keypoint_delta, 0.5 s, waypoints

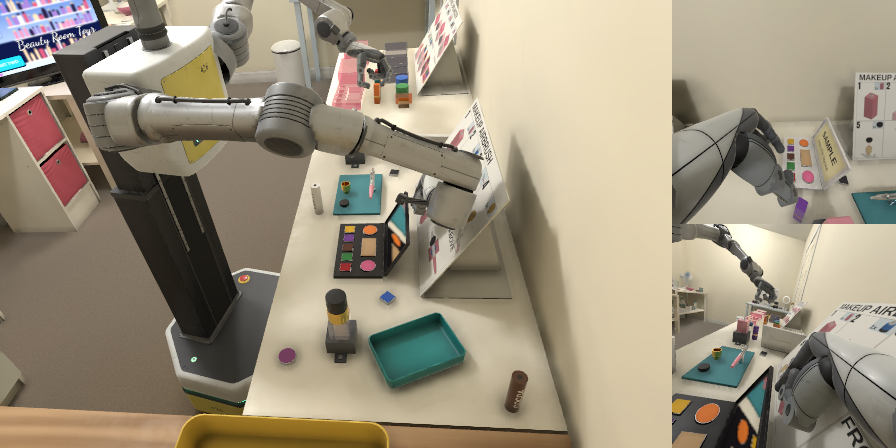R 121 672 867, -29 85 44, 32 -34 88, 0, tips 22 47 87, 19 51 134, 6 47 80, -11 43 72. L 61 578 1341, 7 82 -57, -99 0 -12, 16, tips 16 -28 122, 18 -73 123, 7 -47 80, -11 -44 71. Base. Camera 778, -7 64 77, 99 10 0

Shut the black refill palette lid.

R499509500500499501500499501t500501500i500501500m500500500r500500501 L500500500496501500505501500t500501500i500501500m500500500r500500499 B500500500
